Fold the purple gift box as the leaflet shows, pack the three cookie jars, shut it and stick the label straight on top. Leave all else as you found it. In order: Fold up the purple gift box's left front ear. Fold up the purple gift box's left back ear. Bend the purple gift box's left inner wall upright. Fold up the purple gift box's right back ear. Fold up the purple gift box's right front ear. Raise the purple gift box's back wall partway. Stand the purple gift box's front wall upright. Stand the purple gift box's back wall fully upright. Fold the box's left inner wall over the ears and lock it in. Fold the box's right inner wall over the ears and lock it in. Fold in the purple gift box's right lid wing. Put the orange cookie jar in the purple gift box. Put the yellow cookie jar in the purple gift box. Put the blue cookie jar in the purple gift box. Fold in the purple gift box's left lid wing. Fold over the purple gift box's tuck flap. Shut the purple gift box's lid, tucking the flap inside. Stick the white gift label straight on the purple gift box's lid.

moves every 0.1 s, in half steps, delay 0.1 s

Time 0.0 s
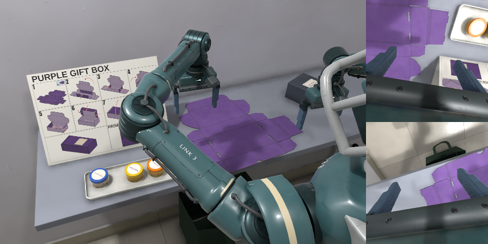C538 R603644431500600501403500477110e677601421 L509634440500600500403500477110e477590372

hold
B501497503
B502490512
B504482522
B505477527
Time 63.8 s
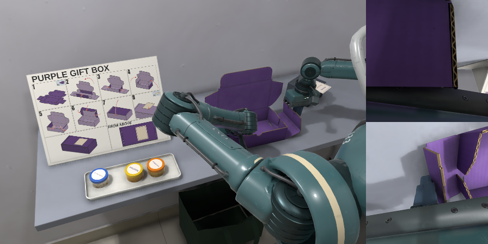C538 R602670470490599497404490473000e673608438 L529674459470570565405486472015e494597385

R434482484489498540510
R442494486491500531507e503512498
R457498491493502523540e503510498
R491488501493500523540
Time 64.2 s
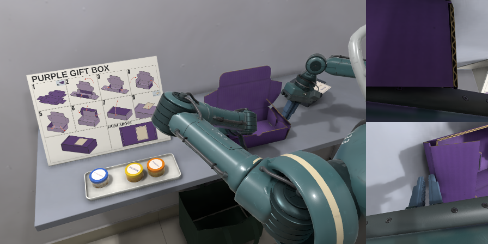C538 R590665467464593489411463474005e676611437 L529674459470570565405485472015e494597385

R518472510492500526540
R522464510495500522540 L500526504501500506500
R521478508497500514540
R514496508497500507534
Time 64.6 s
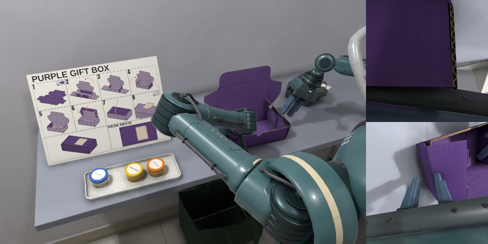C538 R592660468450585486418448476033e683613435 L529674459470570565405486472015e494598385

R510508508
R509518506
R503524505
R494526501
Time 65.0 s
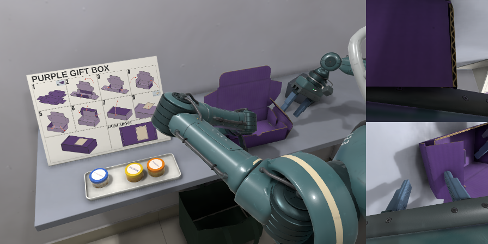C538 R595660468447584485420445476067e685614433 L529674459470569565405485472015e494598385

R483526499498500501488
R465512493498500504500
R449496489498500501479
R452492490501500490500
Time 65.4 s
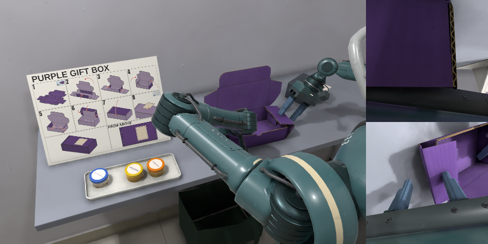C538 R591664467446583485421444477055e683616434 L529674459470569565405485472015e494598385

R463500493505500478494e453472519
R477512498507500470500
R490522499510498466500
R497528502510498463500
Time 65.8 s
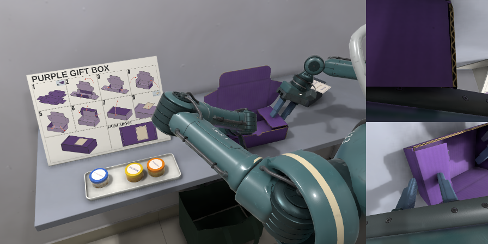C538 R583663465458590488414456475040e673611438 L529674459470569565405485472015e494597385

R499530503509500461500
R499528503509500461500
R499526503510498463497
R499524503510498463500
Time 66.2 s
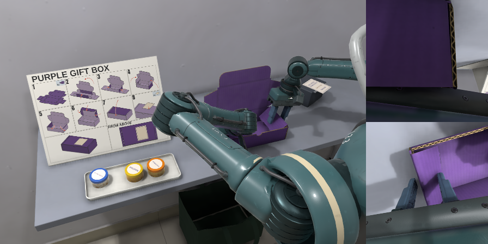C538 R583668464485599495405484473040e661608441 L529674459470569565405485472015e494597385

R500520504511500465492e440482502
R501514509519500481500
R499508517528496499497
R498508520532496506500
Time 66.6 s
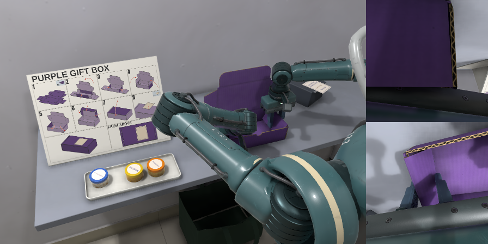C538 R583671465507600506404508472030e650604441 L529674459470569565405485472015e494597385

R499508524535496507494
R500508526537496507500
R500508526537496507500
R501510528536496506500
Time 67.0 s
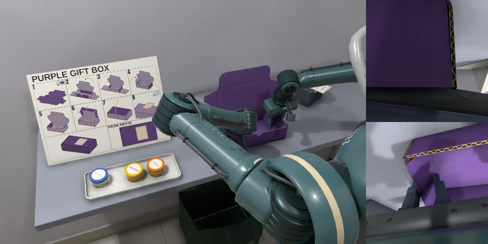C538 R583671467501595530405510471025e655602441 L529674459469569565405485471015e494597385

R503510531538498505500
R504510530534498505500e504500500
R506512525521500504500
hold
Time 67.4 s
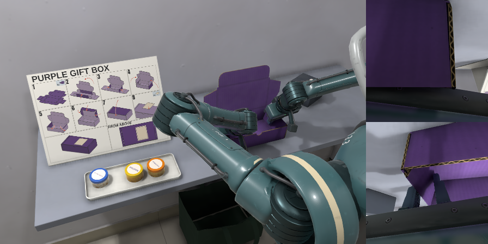C538 R582670470494585552405512470024e657602441 L529674459469569565406485471015e494598385

hold
hold
R499504506500500500500 L499504506500500500500
hold
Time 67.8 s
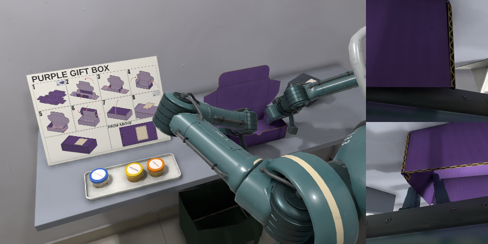C538 R582670471493584555405512470023e657602441 L529674459469569565406485471015e494598385

R499504503 L499504503502502503496
L500504500500502504490
hold
hold
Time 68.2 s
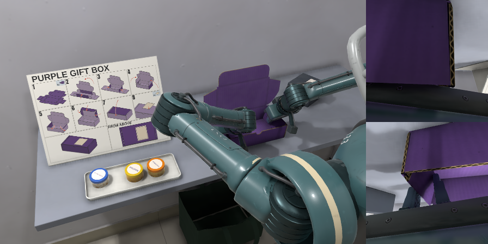C538 R582670471493583555405512470023e658602441 L529674460472571565405489471012e493598384

R502508508507500500500 L498508497498498513503
R503512517520500502496
R506514525528500504500
R507514524531500504500
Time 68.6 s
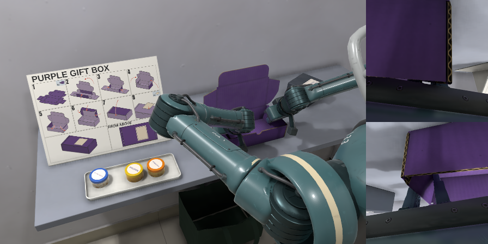C538 R582670472492580560405513470023e658602441 L529674460472571565405489471014e493598384

R508516521523502502500
L498508501499500506500
R508518516503506498490
hold
